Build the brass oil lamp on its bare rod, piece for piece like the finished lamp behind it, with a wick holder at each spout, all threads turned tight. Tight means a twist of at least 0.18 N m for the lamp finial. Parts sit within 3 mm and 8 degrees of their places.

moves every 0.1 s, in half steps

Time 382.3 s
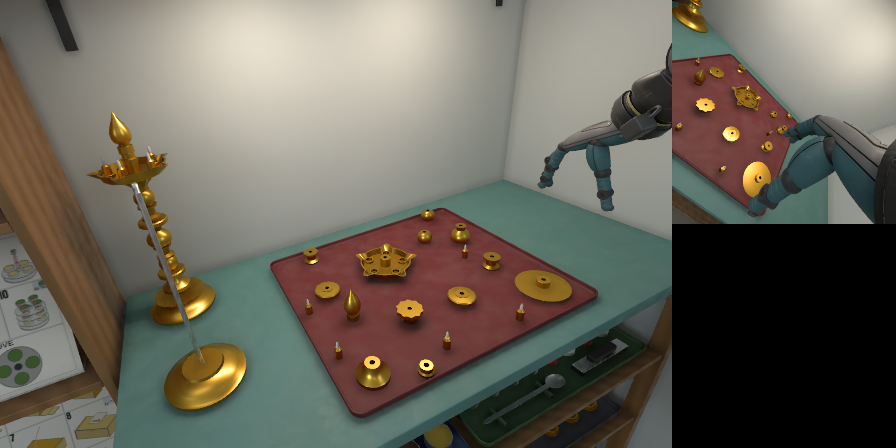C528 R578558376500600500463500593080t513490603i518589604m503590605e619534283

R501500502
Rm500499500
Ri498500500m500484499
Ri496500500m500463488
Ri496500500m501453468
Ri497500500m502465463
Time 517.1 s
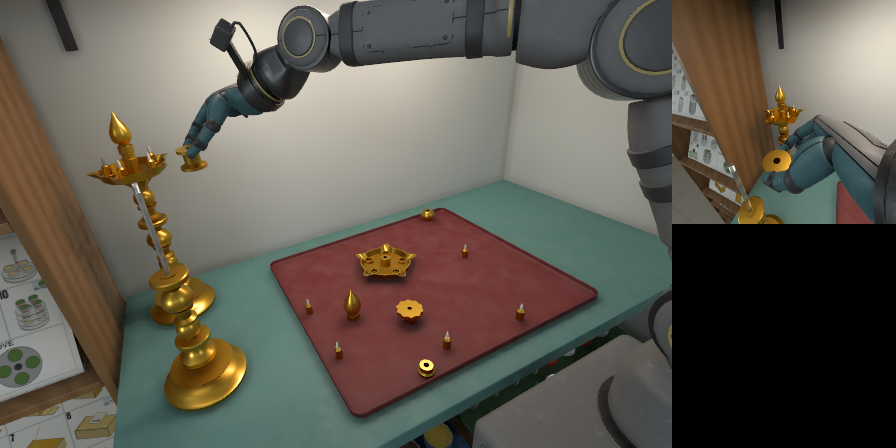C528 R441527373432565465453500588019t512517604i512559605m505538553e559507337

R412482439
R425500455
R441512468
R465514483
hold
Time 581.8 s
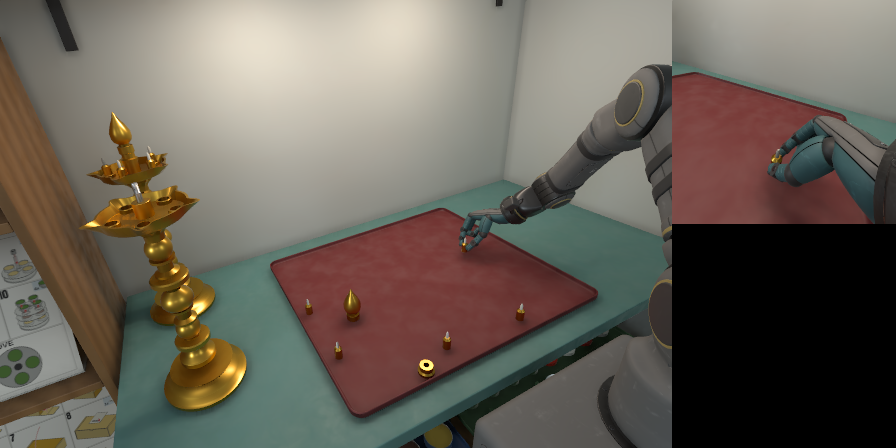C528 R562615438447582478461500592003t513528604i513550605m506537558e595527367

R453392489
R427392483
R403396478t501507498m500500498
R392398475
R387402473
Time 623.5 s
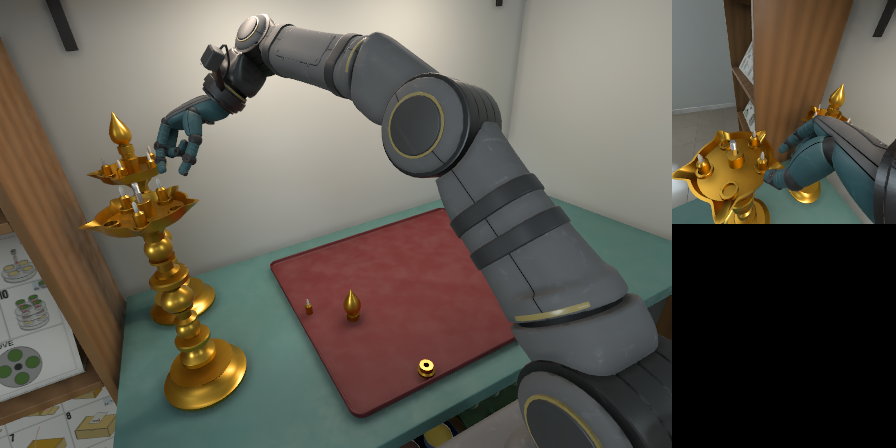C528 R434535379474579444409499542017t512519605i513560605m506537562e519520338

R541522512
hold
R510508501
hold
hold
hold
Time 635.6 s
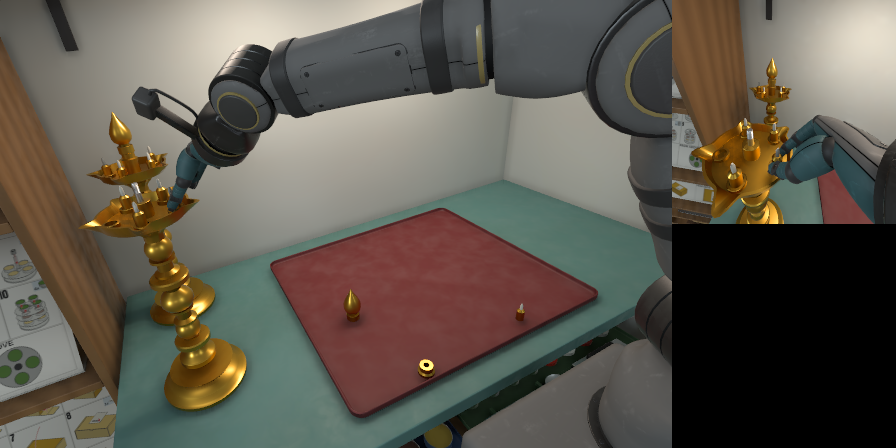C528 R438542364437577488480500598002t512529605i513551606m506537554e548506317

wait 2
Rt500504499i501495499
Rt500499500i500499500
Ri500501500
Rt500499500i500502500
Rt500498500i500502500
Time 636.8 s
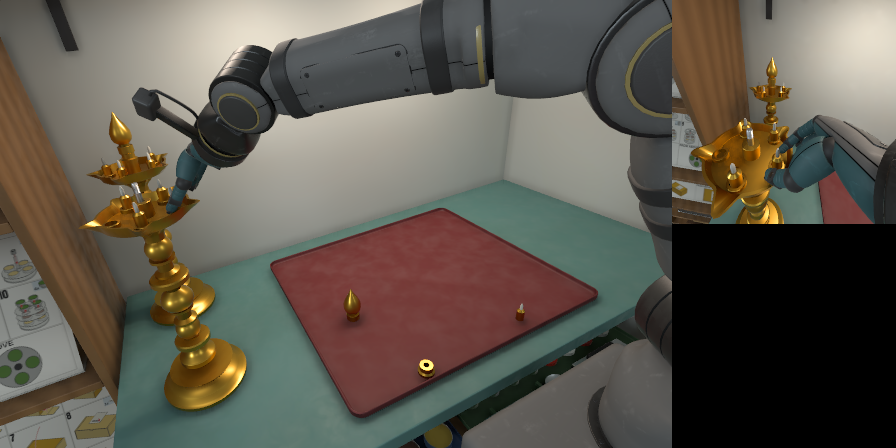C528 R438542364437577487480500598015t513520604i512560605m506536558e548506317

Rm499500505
hold
Ri500499500
Rm500501501
R509486504t499498501
R522464506
R535438517
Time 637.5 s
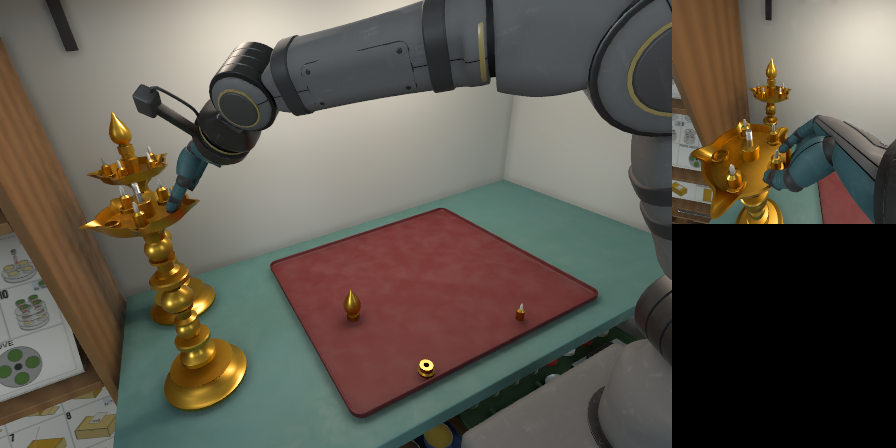C528 R438541364437577487480500598018t513518605i512560606m505537562e549505317

R544414530t500501500
R546398550500498500500
R542390573500492500500
R547398593500488500500
R561414606500484500500
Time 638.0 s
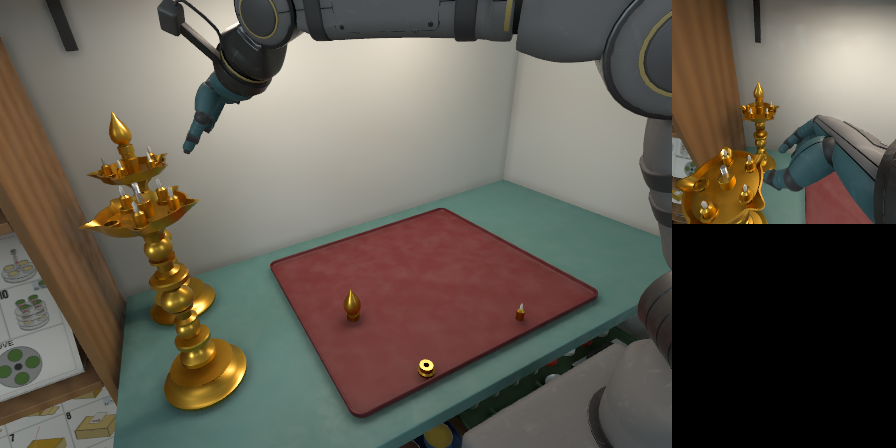C528 R446523373437577486478500598017t513518605i512560606m505537562e552504320

R581438610500482500500
R600458607500482500500
R614474604500482500500
R621484600500480500500
R623490599500480500500
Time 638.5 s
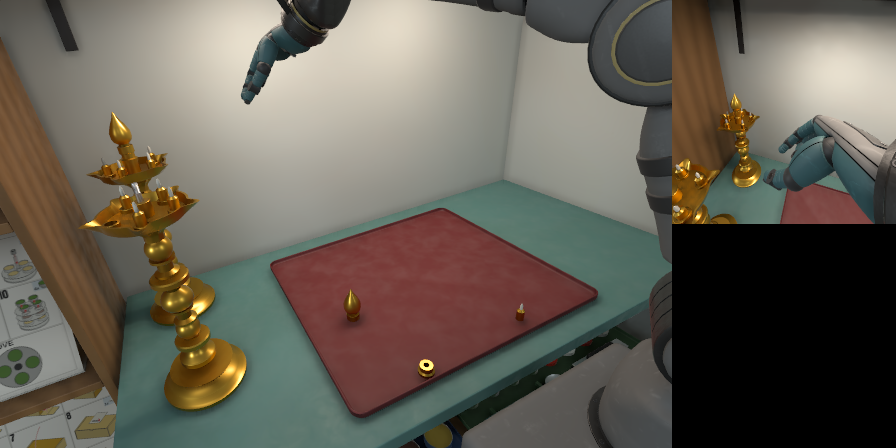C528 R465515393440577478467500594017t513518605i512560606m505537562e558504327

R625494598502478499500
R627500594502478499500
R631510588502476499500
R634524577502476499500
R636536564502476499500
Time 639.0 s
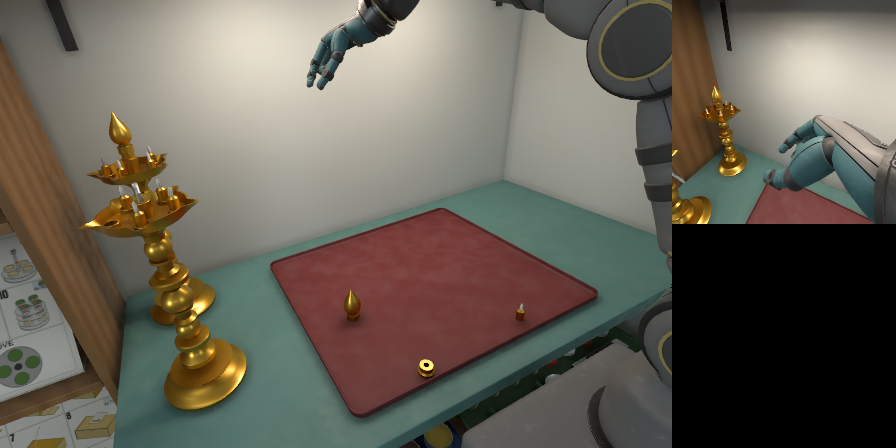C528 R489515410444578471453500588017t513518605i512560606m505537562e563505335

R635552547500476500500
R633568530500476500500
R628582512500476500500
R622592497502476499500
R614600483501476497500
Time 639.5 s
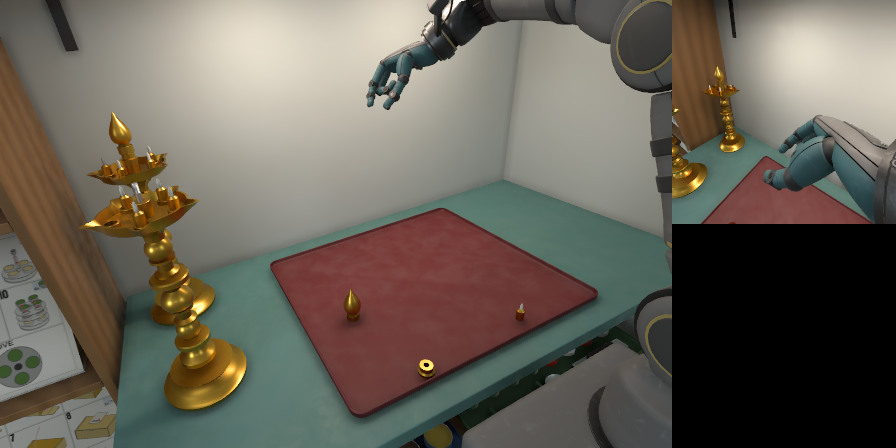C528 R514528415449578463440499580017t513518605i512560606m505537562e570504337

R605606472501476497500
R601612463501476497500
R597612460501476497500
R596612459501476497500
R597612460501478497500
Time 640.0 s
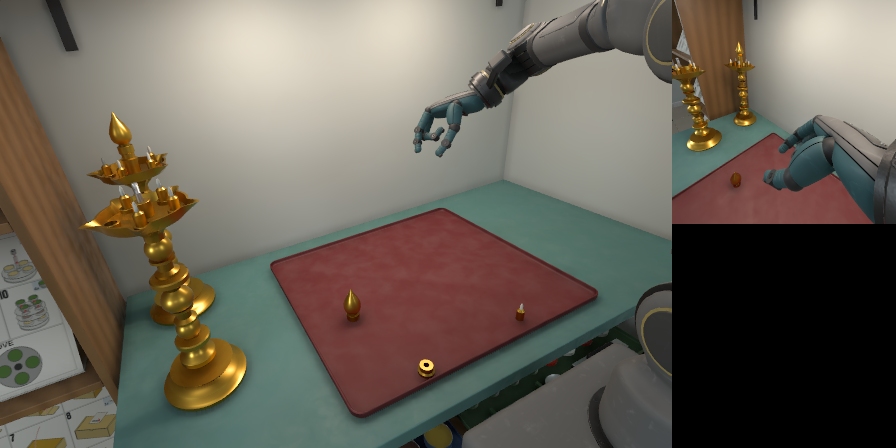C528 R534549408457579457428499570017t513518605i512560606m505537562e574503335

R597614460501480497500
R596614459501482497500e508508518
R596614459501484497500
R596612459503486496500
R596612459
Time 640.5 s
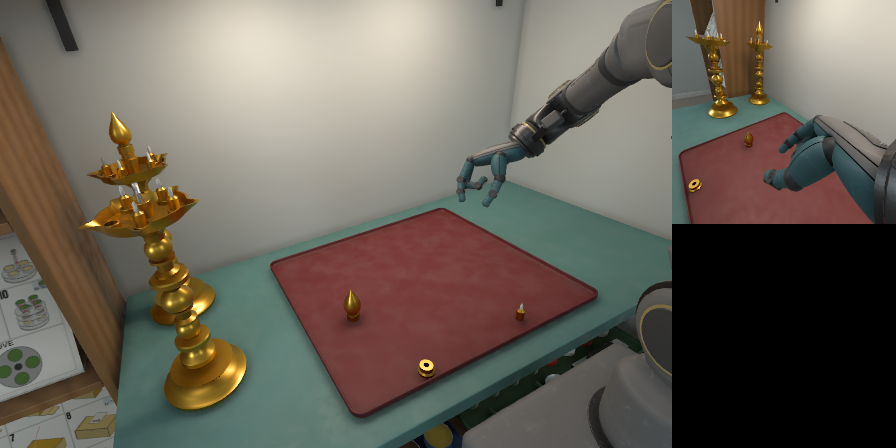C528 R553571400463580453421499561017t513518605i512560606m505537562e577505338

R598612458503492496500
R591616459
R583620459503496496500
R567624463
R548624467
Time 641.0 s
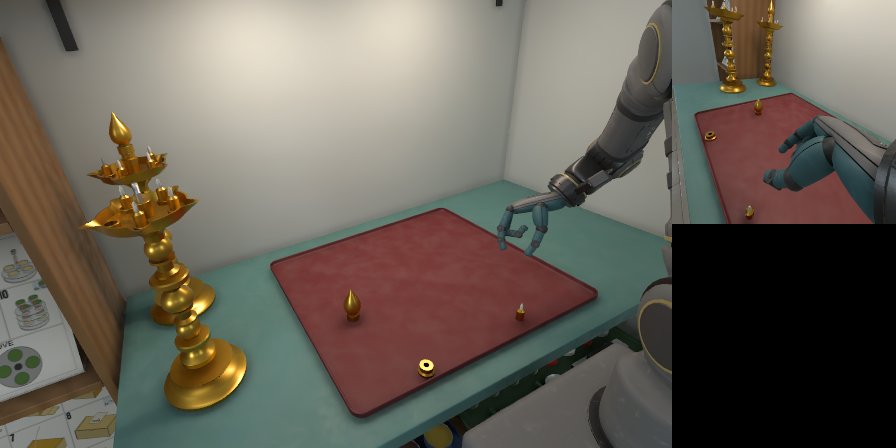C528 R569592393465581453419499558017t513518605i512560606m505537562e581509346

R528614473
R512596480
R502570487
R498542492
hold
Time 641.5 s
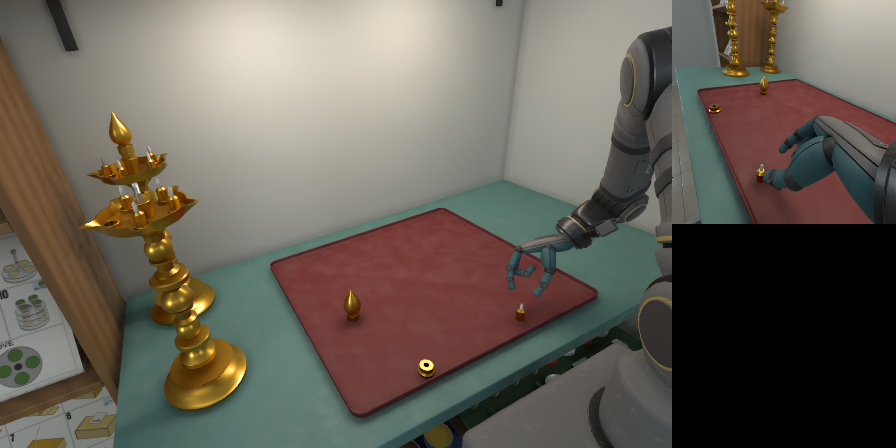C528 R573612388466581453418500558017t513518605i512560606m505537562e584516355

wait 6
R500500500
hold
hold
hold
hold
hold
R493518492
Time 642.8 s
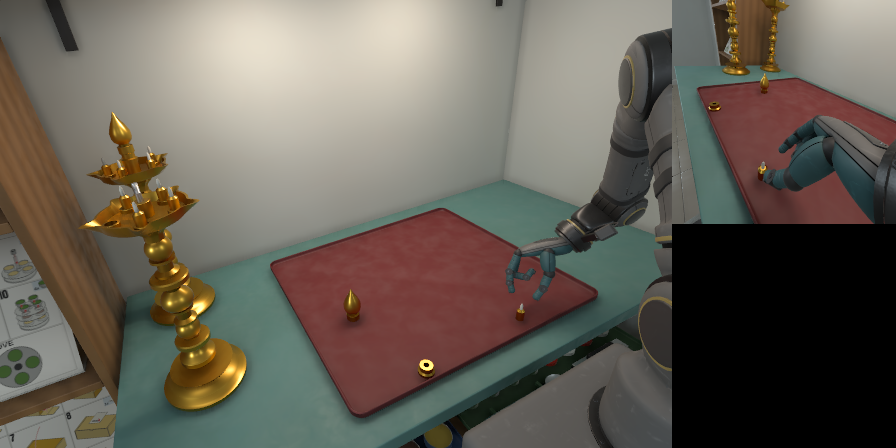C528 R573613388466582453419500558017t513518605i512560606m505537562e584516355

R489536483
R486548478502498499500
R487548480
R490534485
hold
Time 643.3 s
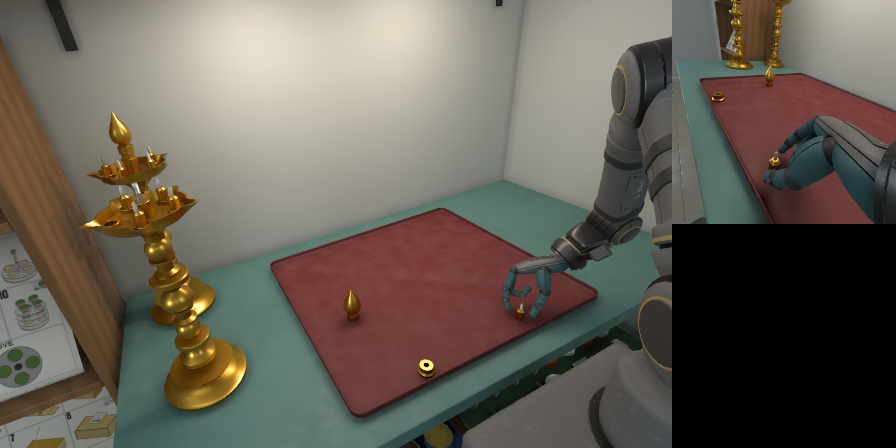C528 R571621384467582453418500557017t513518605i512560606m505537562e585519358

hold
hold
hold
Rt500504500i500496500
Rt500507500i500494500
Ri500494500
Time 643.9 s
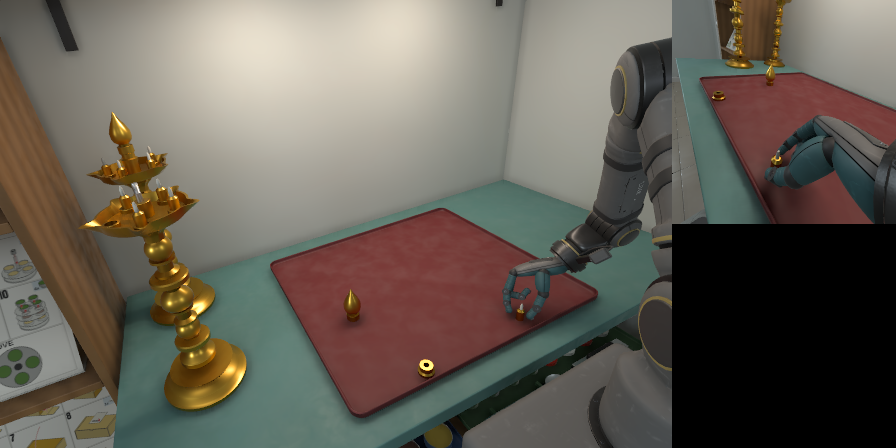C528 R570621384467582453418500557011t513523605i513556606m505537562e585519358

Rt500506500i500493500
Rt500506500i501493500
Rt500506500i501493500
Ri501496500
Rt500505498i501494498m500500499
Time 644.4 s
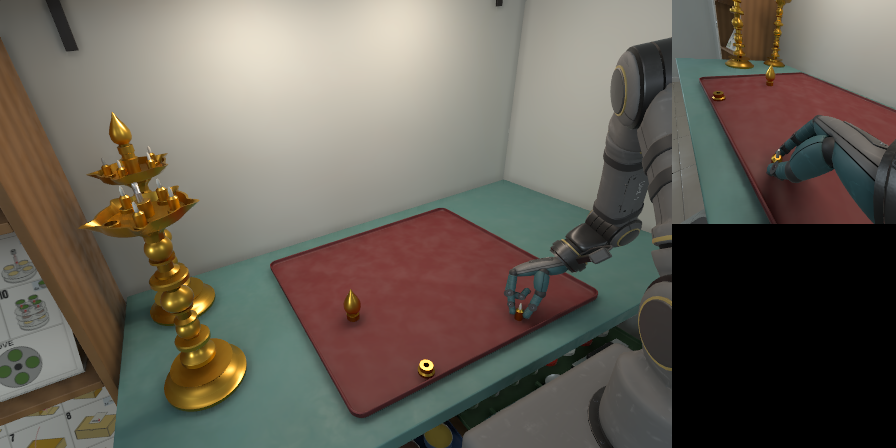C528 R570621384467582453418500557003t513528606i513551607m505537562e585519358

R501496502t500508497i501491497m500500497
R501474502
R501444502t501511497i501490497m500500497
R500412500t501510497m500500497
R497392499
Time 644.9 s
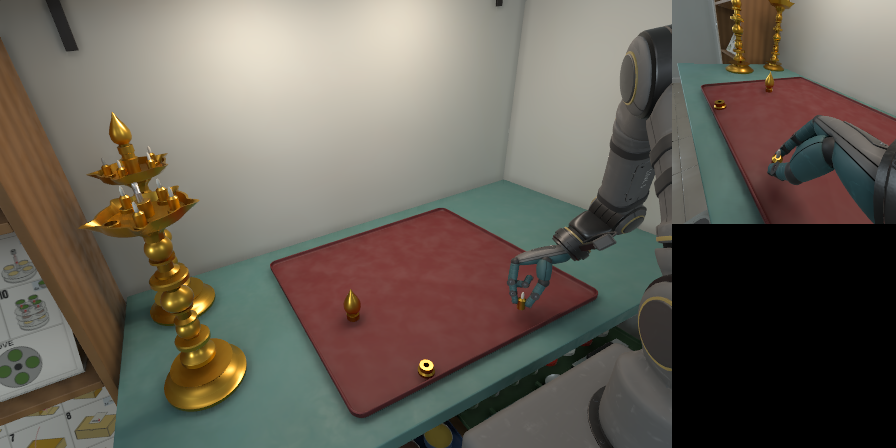C528 R571613384467582454418500557002t512528605i513550606m505537558e584515354

R490380503
R479378507498496501500m500500497
R454380516498492501500
R427388524498488501500
R401394532498488501500
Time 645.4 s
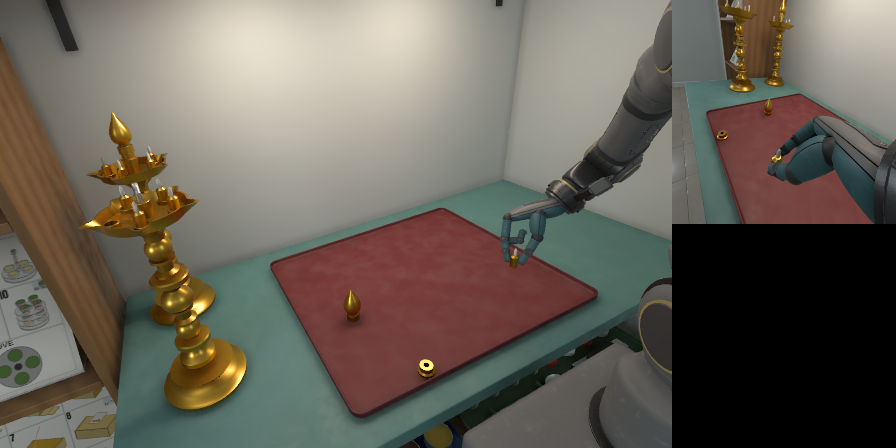C528 R563590387469582452416500554002t512528605i513550606m505537555e580506340

R388400537500488500500
R380404539500490500500
R378406540500490500500
R377408538
R378408540
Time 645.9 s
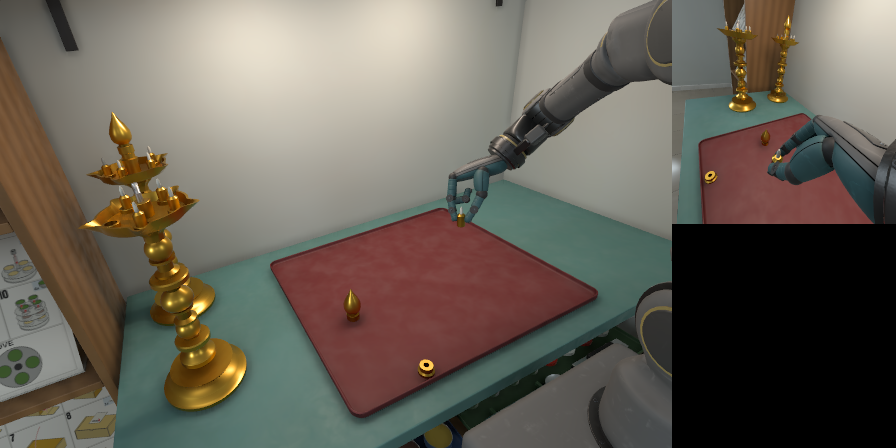C528 R541572394473582450412501548002t512528605i513550606m505537555e575504336

R378408540
R377406538501502502500
R377406538501506502500
R378408535501508502500
R376410532499512503500
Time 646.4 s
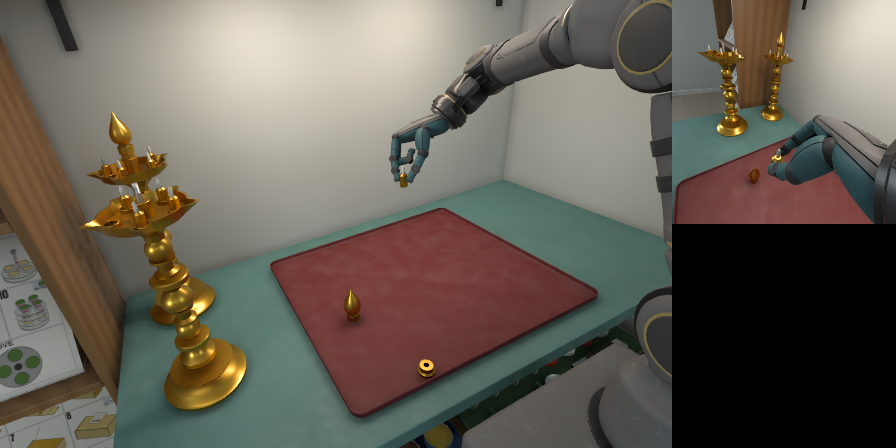C528 R517554402472582450413501550002t512528605i513550606m505537555e570505338

R375412526499514503500
R372414511501516502500
R368418497501518502500
R366424480501520502500
R365434467501520502500t502509498m500500499
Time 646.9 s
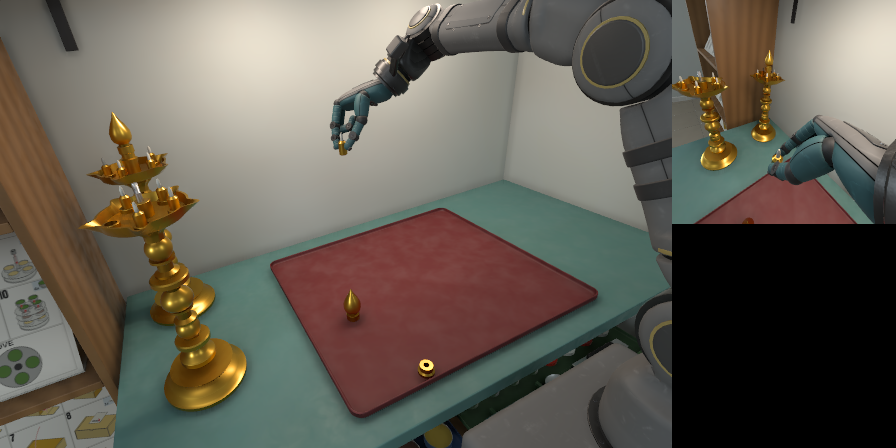C528 R495539403468582453418501558002t512528605i513550606m505537555e563507341

R366442448501522502500
R370450434501524502500
R375458418501524502500
R382466405501526502500
R387476398501526502500
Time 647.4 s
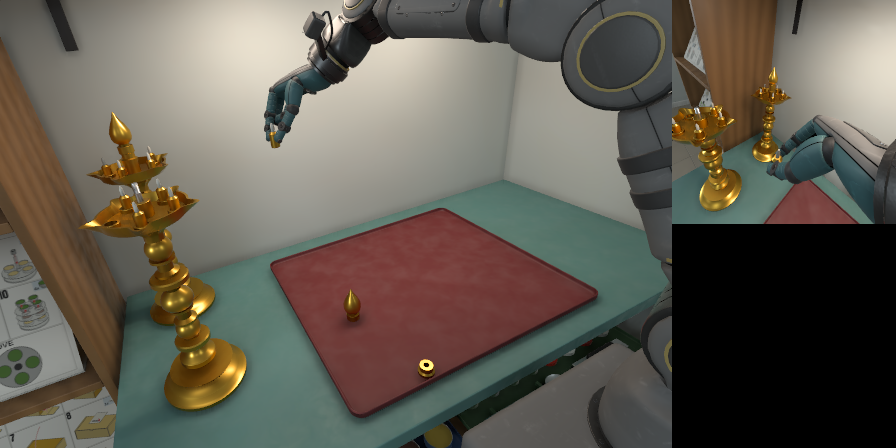C528 R467530389460582459429501571003t513528605i513549606m505537554e557506335

R390480392501526502500
R391484389501526502500
R391484389501526502500
R393484392501526502500e449510457
R395488400501524502500
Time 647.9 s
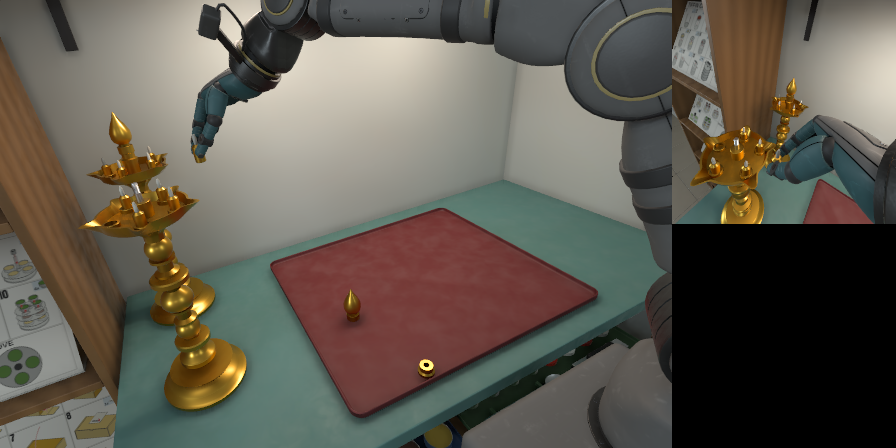C528 R445527369454582467442501582003t513528605i513549606m505537554e551506326

R400492418501522502500
R408498437500518500500
R412502457498516501500
R416508471498514501500
R421516482
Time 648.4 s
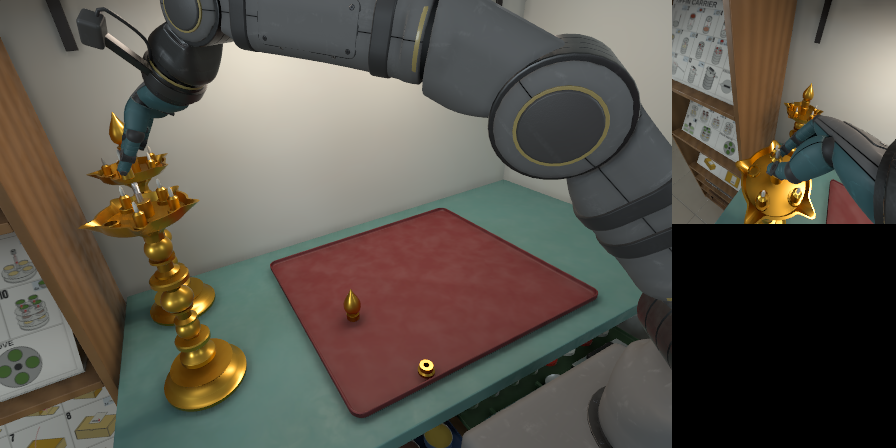C528 R427527358450582472452501588003t513528605i513549606m505537554e536514323

R432528485501508502500
R451540490
R469550494
R485554497
R494554501
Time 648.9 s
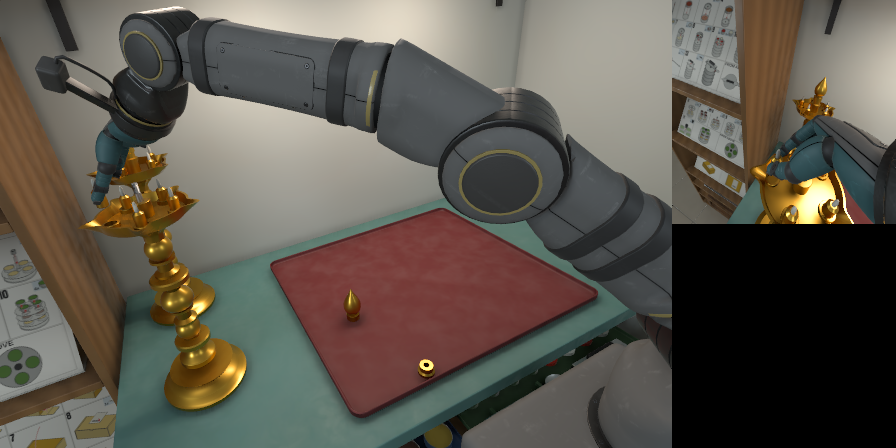C528 R419536357449582474455500589003t513528605i513549606m505537554e527523324

R498538501
hold
R503508501
hold
hold
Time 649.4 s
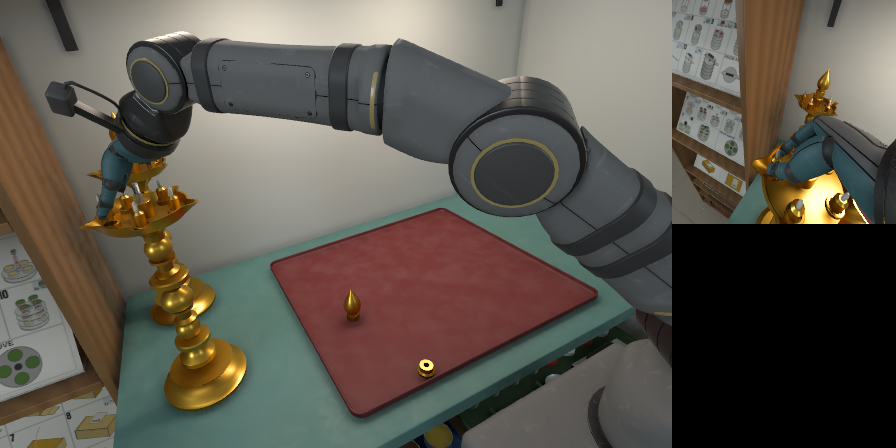C528 R418539357449582474455500589003t513528605i513549606m505537554e529521322

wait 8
R504500503
R506502503
R506504503
R505506502
R504508503
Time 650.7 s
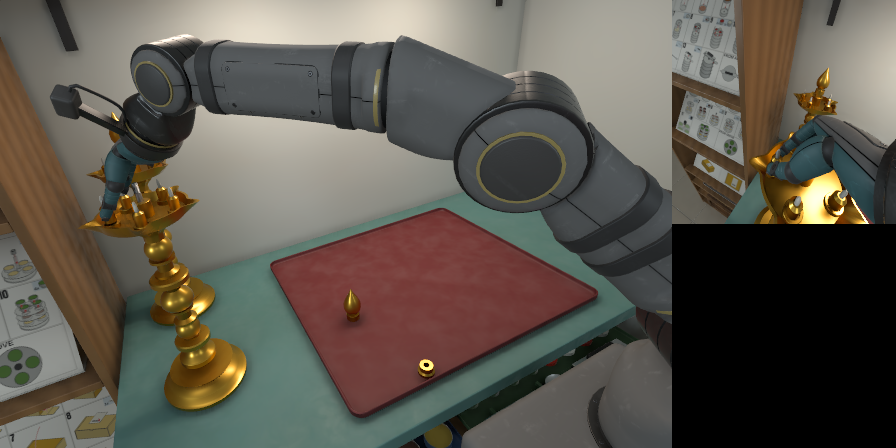C528 R419540357449582474455500589003t513528605i513549606m505537554e530520322

R501506502
R502506504
R503508501t500510497
R503506501
R503504501
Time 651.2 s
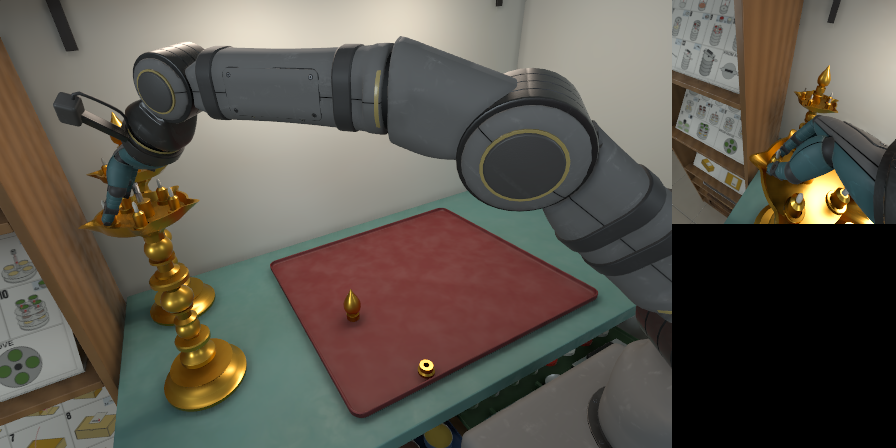C528 R419542357449582474455500589003t513528605i513549606m505537554e530520322

hold
hold
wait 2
Rt500507498i501493498
Rt500502499i500498499
Rt500499500i500501500
